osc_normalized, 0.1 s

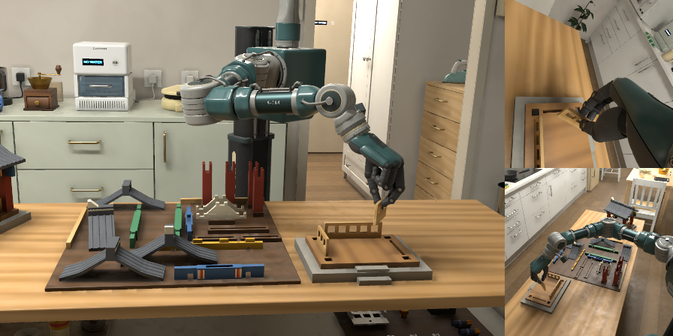R 628 -326 139, 4 -3 -100, 95 30 3, 1, tips 15 39 124, 24 55 125, 7 56 125, -10 43 56, -22 42 51. Base. Camera 1224 -1281 480, -69 68 -25, 69 72 3

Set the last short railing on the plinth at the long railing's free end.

[0.024, 0.032, -0.007, 0.003, -0.018, 0.110, 1.00, 0.000, 0.000, 0.000, 0.000, 0.000, 0.000, 0.000, 0.000, 0.000, 0.000, 0.000, 0.000, 0.000, 0.000, 0.000, 0.000, 0.000, 0.000]
